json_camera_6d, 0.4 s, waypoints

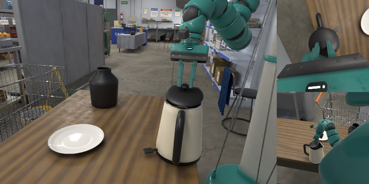R 148 -25 622, -12 99 0, -96 -12 24, 24. Camera 431, 3 -94 -33
{"arm": {"position": [0.148, -0.025, 0.622], "rotation": [-0.241, -0.028, -0.970, -0.963, -0.116, 0.243], "gripper": 0.024}}

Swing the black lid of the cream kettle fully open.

{"arm": {"position": [0.143, -0.036, 0.591], "rotation": [-0.238, -0.029, -0.971, -0.965, -0.110, 0.240], "gripper": 0.021}}
